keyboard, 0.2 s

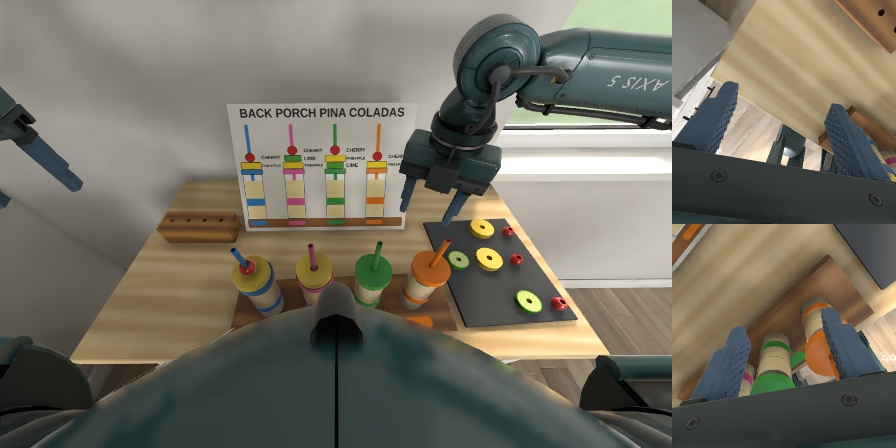R 150 272 258, 0 100 0, 89 0 -46, 59. L -412 203 233, 0 100 -1, 91 0 42, 71. Base. Head 0 50. Camera 472, 0 77 64, 100 0 0

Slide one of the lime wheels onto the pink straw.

R> d43 f19 w7 e4
